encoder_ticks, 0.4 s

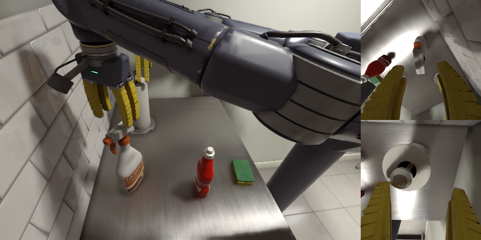R joints 95 28 -79 65 136 -131 85, 730 -239 1163, 0 0 -100, 0 -100 0, 110. L joints 104 7 -92 42 -124 125 -126, 764 96 1210, 0 0 -100, 89 -45 0, 64. Camera 641 435 1486, -8 -76 -65, -100 6 5
3132,2362,1147,2783,3598,557,3015,110,3233,2131,999,2521,636,3471,620,64

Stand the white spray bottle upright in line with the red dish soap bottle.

3132,2362,1147,2784,3598,558,3015,110,3211,2147,1009,2562,632,3444,661,64
